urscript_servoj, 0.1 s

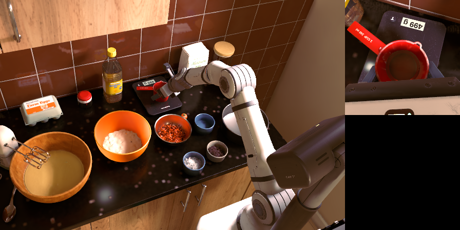R joints -1 49 87 48 17 114, 789 60 42, 52 23 -82, 41 -91 0, 78. Torso joints 568. Camera -264 619 1229, 57 -35 -74, -42 -90 10
servoj([-0.0145, 0.8523, 1.5123, 0.8361, 0.3032, 1.9883])
rq_move(75)
set_torso([0.568])

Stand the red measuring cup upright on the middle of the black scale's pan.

servoj([-0.0146, 0.8550, 1.5126, 0.8406, 0.3016, 1.9831])
rq_move(26)
